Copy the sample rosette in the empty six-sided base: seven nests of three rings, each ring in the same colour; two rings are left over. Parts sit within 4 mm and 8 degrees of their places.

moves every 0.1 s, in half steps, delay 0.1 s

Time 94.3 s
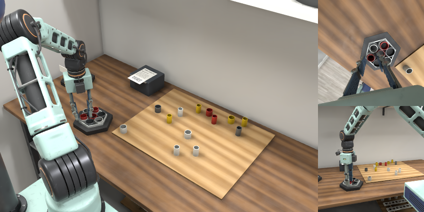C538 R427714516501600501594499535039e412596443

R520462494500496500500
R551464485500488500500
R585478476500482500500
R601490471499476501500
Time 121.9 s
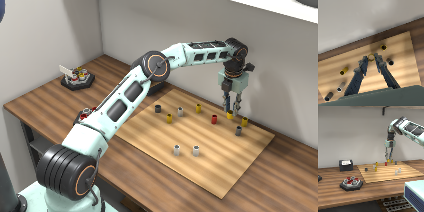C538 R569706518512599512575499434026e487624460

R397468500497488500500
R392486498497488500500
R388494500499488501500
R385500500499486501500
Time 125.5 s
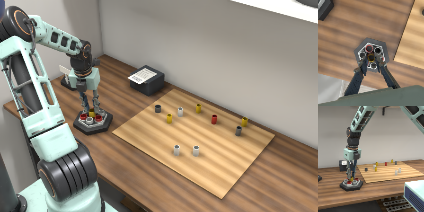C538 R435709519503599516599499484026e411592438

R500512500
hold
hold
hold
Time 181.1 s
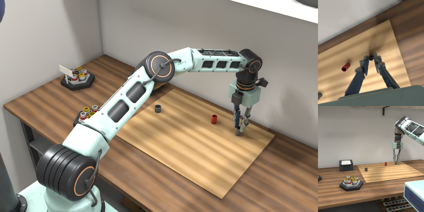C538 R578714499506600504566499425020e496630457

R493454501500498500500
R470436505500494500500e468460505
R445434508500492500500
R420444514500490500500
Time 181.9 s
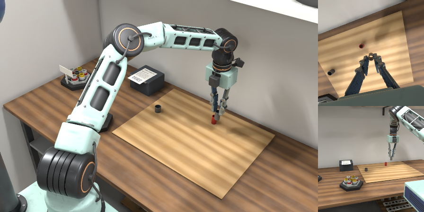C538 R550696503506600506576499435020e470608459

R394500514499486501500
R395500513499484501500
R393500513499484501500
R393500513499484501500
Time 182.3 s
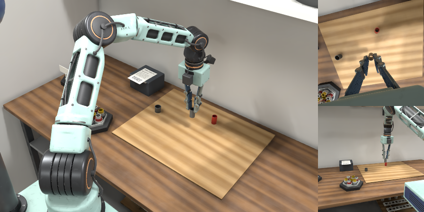C538 R527696506506600506583499444020e454599456

R393500515499484501500e433476482
R394500514499484501500e436480482
R394500514499484501500e440480478
R395500513499484501500e443482475
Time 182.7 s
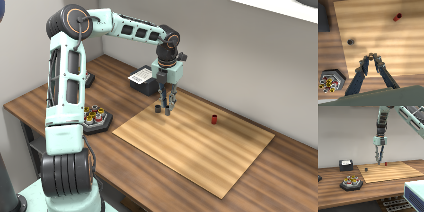C538 R504697510505600506589499454020e439594451

R393500513499484501500e447484474
R395500513499484501500e450486474
R397500514500484500500e452488475
R393500515500484500500e453490474
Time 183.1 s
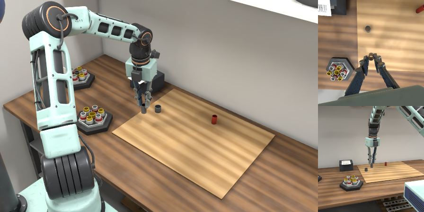C538 R481696513504600507594499465020e428591445

R394500511499486501500e456494476
R395500513500486503500e457496478
R394500514500486503500
R394504514500488500500
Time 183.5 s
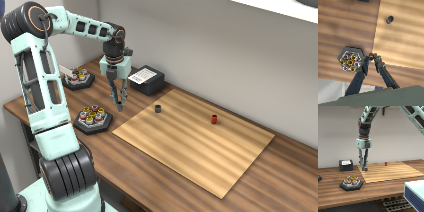C538 R458697516502600507597500476020e418590441

R398506513500490500500
R411508511501490501500
R428512508500492503500
R452518506
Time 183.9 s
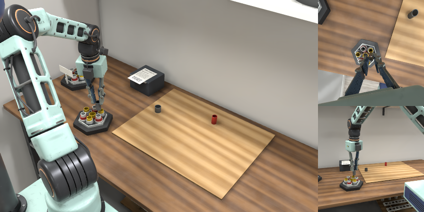C538 R438698518502600507598499483020e411591438

R477520503500498500500
R492512500
hold
hold
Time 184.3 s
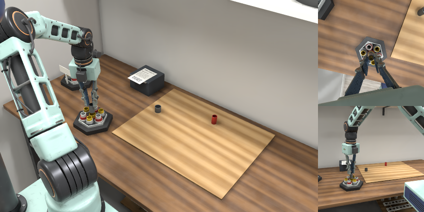C538 R435701519502600507599499483020e410592439

R500500500
hold
R500506500
R500510503e493508504
R500512503e493510504
R500510500e496506504
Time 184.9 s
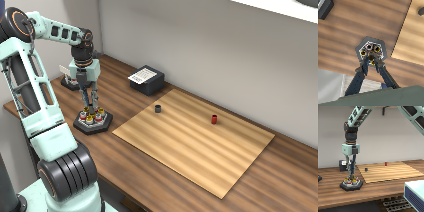C538 R435702519502600507599499483020e409594439

R500510500
R500512500
R501516499
R500518497
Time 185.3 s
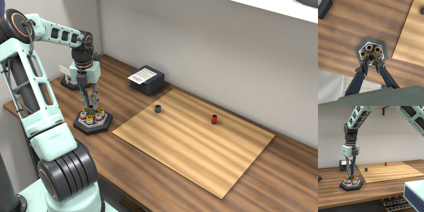C538 R435705519502600507599499483020e409595440

R500518497
R500516500
hold
hold
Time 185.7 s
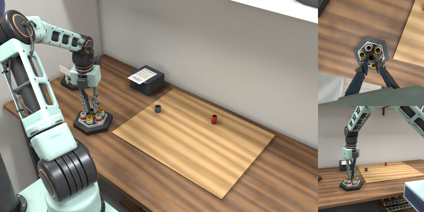C538 R435709519502600507599499483020e409596441

R500500500
hold
R500500500500500500510
hold
hold
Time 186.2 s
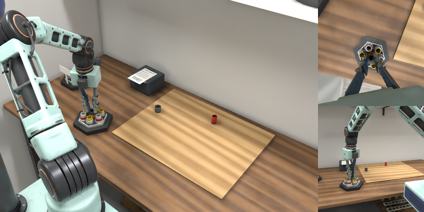C538 R435709519502600507599499483022e409596441

hold
hold
hold
R500484500500500500540
R501462499500500500540
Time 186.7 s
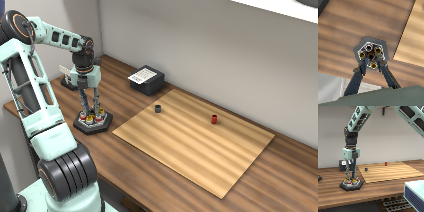C538 R435708519502600507599499483032e409595441

R500440494497500500540
R500428489494500500540
R501424479493500501540e508472469
R504428467493500501530e508472466
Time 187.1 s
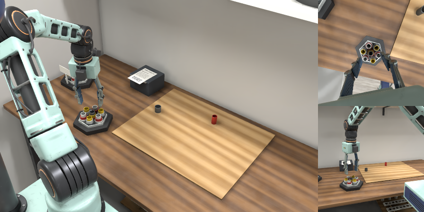C538 R435695517502600505599499483082e411589435

R505442463493500501500
R505456463494500500500
R502470472
R501480479497500500500
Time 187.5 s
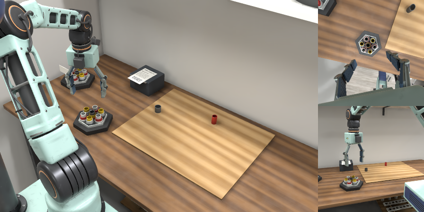C538 R436683509501600502599500483105e413584428

hold
hold
hold
R500500500
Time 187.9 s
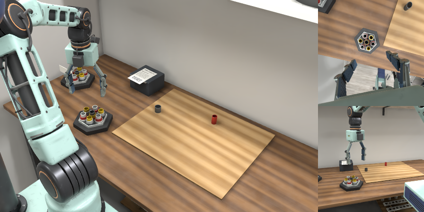C538 R436682508501600501599500483105e414583427

hold
hold
hold
hold
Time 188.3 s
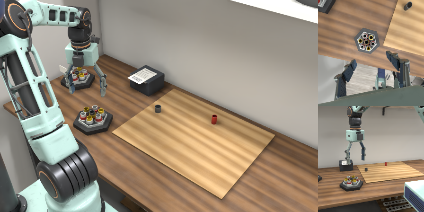C538 R436682507501600501599500483105e414583427

hold
hold
hold
hold
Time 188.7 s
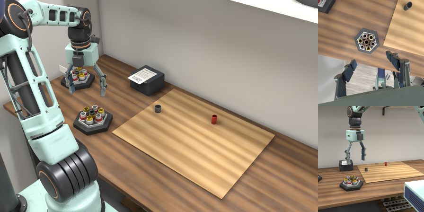C538 R436682507501600501599500483105e414583427

done
